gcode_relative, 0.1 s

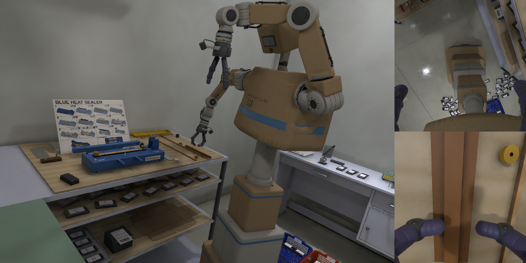R 109 -567 51, 22 10 -97, 89 39 24, 33, tips 0 -25 130, 0 24 130. L 341 59 523, 0 0 -100, 0 -100 0, 126, tips 0 75 146, 0 -74 147. Base. Camera 791 999 600, -38 -89 -25, -92 35 15

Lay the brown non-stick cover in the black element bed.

T1 G91 G1 X0.2 Y-0.2 Z-9.8 A-0.2 B0.1 C-0.1 S33.4
T2 G91 G1 X0.5 Y-0.1 Z-0.1
